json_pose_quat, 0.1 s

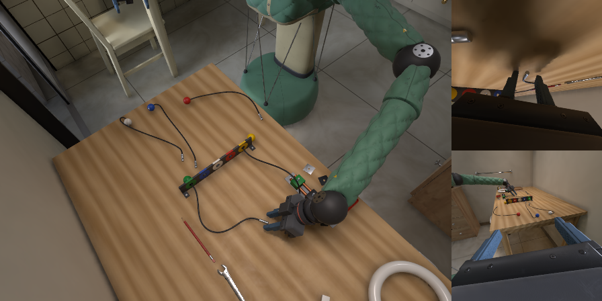R 680 -246 948, 35 92 -16, 93 -32 18, 110. L 876 734 771, 47 -50 -73, 84 50 20, 35. Camera 1080 892 1642, -27 -43 -86, -74 66 -10
{"right": {"position": [0.680, -0.246, 0.948], "rotation": [0.319, -0.582, -0.489, -0.566], "gripper": 0.110}, "left": {"position": [0.876, 0.734, 0.771], "rotation": [0.358, 0.490, 0.789, -0.094], "gripper": 0.035}}

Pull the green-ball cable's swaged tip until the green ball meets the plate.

{"right": {"rotation": [0.319, -0.582, -0.489, -0.567]}, "left": {"position": [0.876, 0.735, 0.771], "gripper": 0.040}}
